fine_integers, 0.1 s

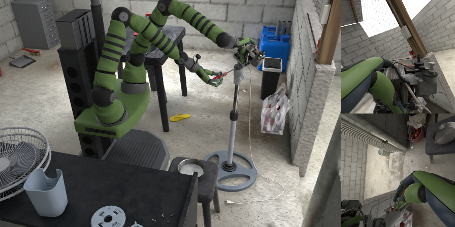R 609 140 870, 72 67 -18, 34 -57 -75, 9, tips 8 35 146, 22 49 140, 7 69 144. L 744 261 939, 29 38 -88, -46 -75 -48, 83, tips 15 8 143, 23 -95 143, 6 -86 143. Camera 788 -1491 1712, -23 79 -56, 96 26 -3
60897,14044,86974,-18866,1050,-10811,902,774,3483,14609,2159,4858,13999,663,6910,14395,74388,26106,93884,-25627,7347,-2532,8305,1528,776,14339,2330,-9459,14305,582,-8598,14288

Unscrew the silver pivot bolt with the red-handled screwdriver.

60305,13264,87089,-18839,863,-11116,0,1127,6003,14254,2125,4833,13983,563,4283,13191,74318,26011,94248,-25698,7304,-2529,6799,1828,-2469,14524,2181,-8134,14504,590,-6690,13691
